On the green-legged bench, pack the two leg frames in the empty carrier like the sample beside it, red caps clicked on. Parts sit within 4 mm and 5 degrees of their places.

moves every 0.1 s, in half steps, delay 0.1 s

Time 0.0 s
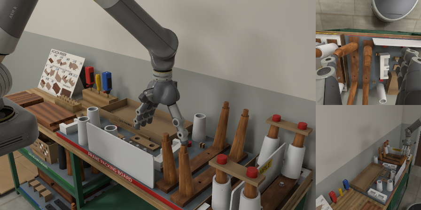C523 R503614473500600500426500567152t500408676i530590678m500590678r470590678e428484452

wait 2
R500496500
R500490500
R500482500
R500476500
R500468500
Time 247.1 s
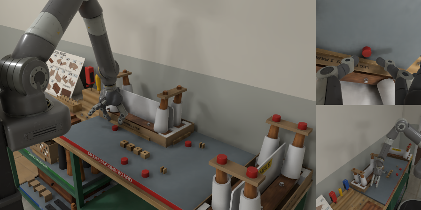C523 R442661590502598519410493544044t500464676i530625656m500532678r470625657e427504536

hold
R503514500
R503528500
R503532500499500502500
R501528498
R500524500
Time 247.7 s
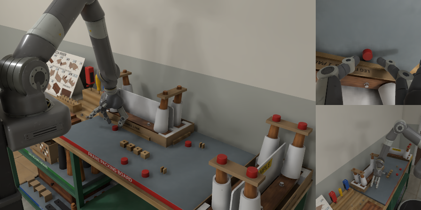C523 R443667590501598518410493544043t500465676i530625657m500532678r470625657e429509539

R500520500
R500510500
hold
hold
Rt500508500m500492500
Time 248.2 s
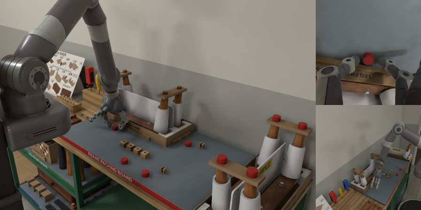C523 R443670590501598518410493544043t500466676i530625657m500532678r470625657e430511540

Rt500511500m500489500
Rt500508500m500493500
Rt500504499i500498502m500496499r500498502
Rt500507498i500493506m500491497r500494505
Rt500511497i500493506m500486496r500493506
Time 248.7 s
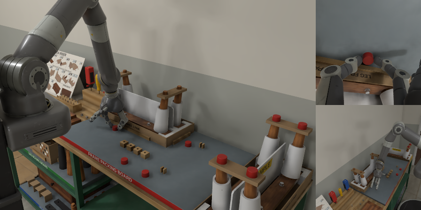C523 R443670590502598518410493544027t500472676i530624658m500523677r470624658e430511540

R498490499i500492506r500492506
R497470500i500492506r500492506
R500444500i500492506m500487496r500492506e476460475
R501422498t500506498i500492505m500491497r500492505e467446464
R500406500t500505499i500492505m500493498r500492505e467438454
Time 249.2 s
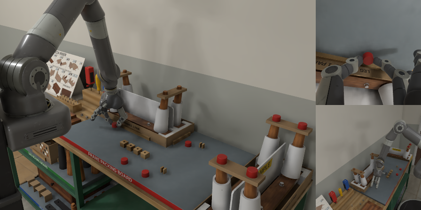C523 R443663590501598518410493544024t500475675i530613667m500522677r470613666e427506537

R500400500t500506498i500492505m500491497r500492505
R502396501t500507498i500492505m500489496r500492505
R500396503t500508498i500493504m500488496r500492504
R500396510t500509497m500487495
R503400524498502499500r500496502
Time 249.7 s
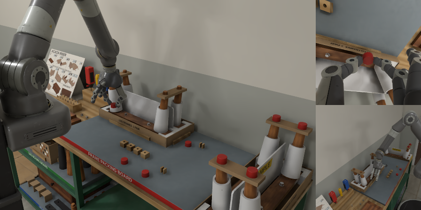C523 R443633590501598519410493544024t500475676i530600675m500522677r470599674e416487519

R506408543498504499500i500498501m500486495r500497501
R508420565r500497501
R510438583499504502500
R513458595500506500500
R514470601500506500500e497538556
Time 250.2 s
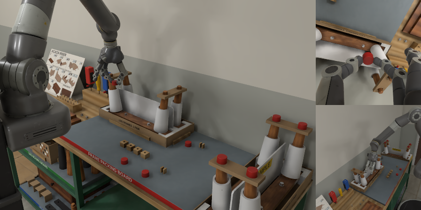C523 R444612604502598518412493546024t500475676i530598676m500522677r470594676e413485518

R512474604500504500500i500499500m500488496
R512476604501504498500t500507498m500489497
R514478604503506500500i500498500m500491497
R513480603503506500500m500489497
R512482597t500508498m500487496
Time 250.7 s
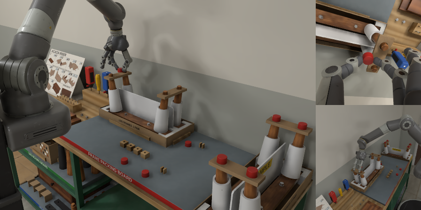C523 R448604635503598518414493551024t500475676i530595676m500522677r470594676e414503538

R508496575503502500500t500509497m500486495
R506516543503502500500
R504522518
R501512506t500508498m500489496
Rt500505499i500499501m500493498
